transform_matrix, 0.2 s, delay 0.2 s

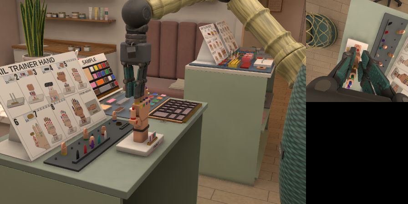R 637 -43 203, 0 7 -100, 98 -19 -2, 16. Camera 367 899 481, 21 -93 -30, -97 -23 2
matrix: 0.186 0.983 -0.003 0.637 0.980 -0.185 0.068 -0.043 0.066 -0.016 -0.998 0.203; gripper: 0.016

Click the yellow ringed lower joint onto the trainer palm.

matrix: 0.188 0.982 -0.002 0.637 0.978 -0.187 0.087 -0.043 0.085 -0.018 -0.996 0.206; gripper: 0.000
